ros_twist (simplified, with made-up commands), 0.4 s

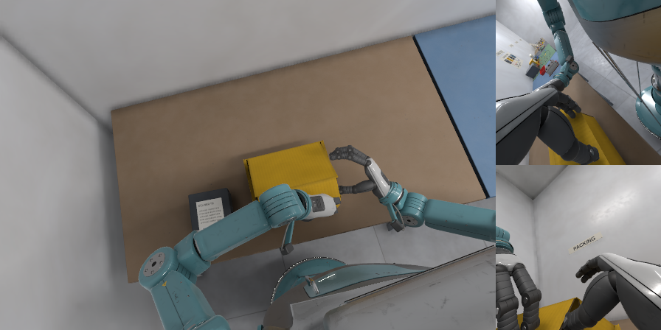R 372 -52 214, 30 95 -10, 75 -17 64, 72, tips 12 2 124, 21 89 125, 4 89 125. L 291 28 195, 12 12 -98, -1 99 12, 69, tips 15 -5 124, 22 -90 126, 4 -88 124. Base. Camera 131 133 1096, 34 2 -94, -22 -97 -10

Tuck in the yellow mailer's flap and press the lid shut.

right_twist: {linear: {x: 0.013, y: -0.011, z: -0.022}, angular: {x: 0.00, y: 0.00, z: 0.00}}
right_gripper: {position: 0.051}
right_thumb: {thumb_x: 0.006, thumb_y: 0.004, thumb_z: 0.001}
right_index: {index_x: 0.000, index_y: 0.000, index_z: 0.000}
right_middle: {middle_x: 0.000, middle_y: 0.000, middle_z: 0.000}
left_twist: {linear: {x: 0.014, y: 0.000, z: -0.028}, angular: {x: 0.00, y: -0.12, z: 0.00}}
left_gripper: {position: 0.071}
left_thumb: {thumb_x: 0.000, thumb_y: 0.000, thumb_z: 0.000}
left_index: {index_x: -0.003, index_y: 0.001, index_z: 0.000}
left_middle: {middle_x: 0.000, middle_y: -0.005, middle_z: 0.004}
cmd_vel: {linear: {x: 0.000, y: 0.000}, angular: {z: 0.000}}
